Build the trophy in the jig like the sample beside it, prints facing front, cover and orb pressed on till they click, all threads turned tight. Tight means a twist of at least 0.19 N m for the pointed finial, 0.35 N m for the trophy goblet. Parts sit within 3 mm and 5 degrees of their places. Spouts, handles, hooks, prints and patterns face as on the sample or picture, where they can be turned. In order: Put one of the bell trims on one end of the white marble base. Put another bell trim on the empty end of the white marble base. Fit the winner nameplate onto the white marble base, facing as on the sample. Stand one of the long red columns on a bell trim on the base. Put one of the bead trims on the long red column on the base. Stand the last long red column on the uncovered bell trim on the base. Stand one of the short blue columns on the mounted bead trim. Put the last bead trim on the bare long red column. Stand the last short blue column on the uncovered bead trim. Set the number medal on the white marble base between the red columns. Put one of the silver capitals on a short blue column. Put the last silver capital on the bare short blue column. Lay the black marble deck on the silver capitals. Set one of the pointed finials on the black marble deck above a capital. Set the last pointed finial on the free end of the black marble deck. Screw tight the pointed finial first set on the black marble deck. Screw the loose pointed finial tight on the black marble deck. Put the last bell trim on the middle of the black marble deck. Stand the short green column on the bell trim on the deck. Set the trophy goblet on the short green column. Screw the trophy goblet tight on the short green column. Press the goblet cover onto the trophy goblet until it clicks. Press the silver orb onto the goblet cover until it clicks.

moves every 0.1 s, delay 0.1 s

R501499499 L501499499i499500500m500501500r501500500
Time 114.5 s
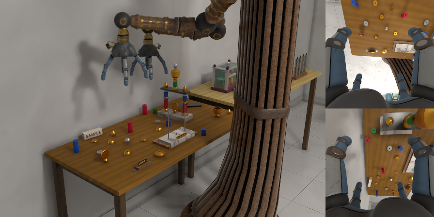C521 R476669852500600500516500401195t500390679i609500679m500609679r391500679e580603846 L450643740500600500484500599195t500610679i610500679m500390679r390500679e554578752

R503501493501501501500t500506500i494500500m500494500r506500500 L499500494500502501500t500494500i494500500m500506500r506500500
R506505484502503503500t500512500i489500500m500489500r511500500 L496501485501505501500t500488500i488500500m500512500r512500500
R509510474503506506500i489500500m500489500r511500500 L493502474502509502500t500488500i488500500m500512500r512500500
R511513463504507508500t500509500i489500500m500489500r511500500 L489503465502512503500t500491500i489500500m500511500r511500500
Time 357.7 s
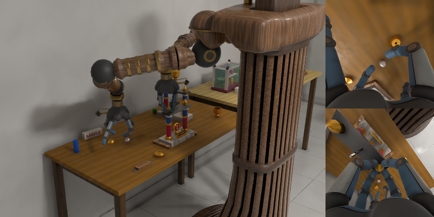C521 R506696762506600506430509429020t500479679i521499678m500519678r480499678e554610846 L437732753500600500411500545049t500534665i646500658m500466664r355500659e438614660

R502498500504547503500i480502488m499479489e500509498
R502498500504546503500
R502498500504546503500e501510499
R502497500503547503500
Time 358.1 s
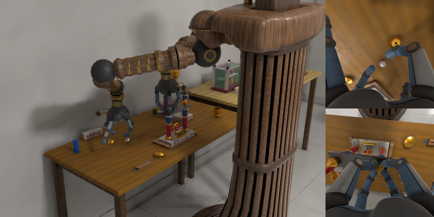C521 R506696762506600507400506493020t500479679i520500677m499519678r480499678e555614846 L437732753500600500411500545049t500534665i646500658m500466664r355500659e438614660

R502497500503547503500e501508499
R502498500503546503500i481501489r523500486
R502498500503545502500
R502499500503536502500e500510497
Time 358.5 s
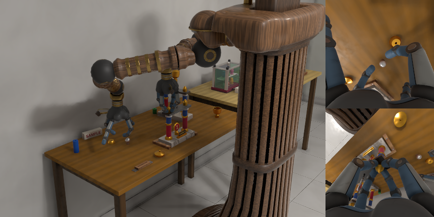C521 R506696762505600507420500560020t500480679i520500677m499520679r479499679e556619846 L437732753500600500411501545049t500534665i646500658m500466664r355500659e438614660

R501500500502526501500
R501501500502523501500
R502500500502525501500e501507499
R502500500501523501500
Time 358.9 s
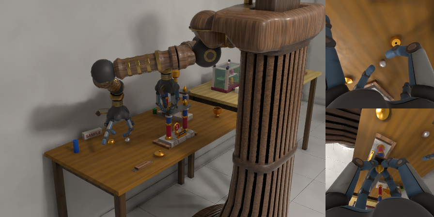C521 R506696762506600507456496589020t500480678i520500677m499520679r480500678e557623845 L437732753500600500411500545049t500534665i646500658m500466664r355500659e438614660

R501500500501519501500t500514492i484500492m500480490r519499489
R501499500501518501500t500506497i493500497m500491496r508499496
R501497500501517501500t500499500i500501500m500501500r499500500e500502499
R501497500500499500500t500499500i501501500
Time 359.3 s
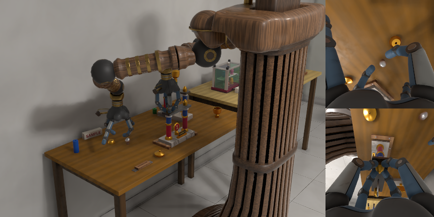C521 R506696762506600507486494599021t500480678i521500677m499520679r480500678e557626845 L437732753500600500411500545049t500534665i646500658m500466664r355500659e438614660

R501498499499475499500t500499499i501501499m499502499r498499499
R501498500498460497500t500499499i501501499m500502499r498500499e496487501
R502498500497453496500t500497499i503500499m501503499r497500499
R501499500497452497500t500496500i503500500m501503500e497485502
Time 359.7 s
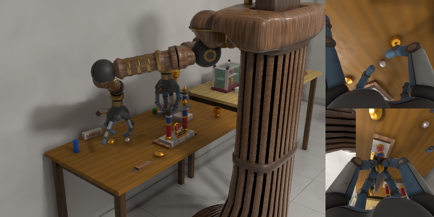C521 R506696762506600507459496591026t500478678i523501677m499523679r477500678e556623845 L437732753500600500411501545049t500534665i646500658m500466664r355500659e438614660

R502500500497453497500i502500500m500503500
R502499500497454497500i501500501r498500500e497486501
R501499500497454496500i501499502r499500501
R501499500497454496500r499500501
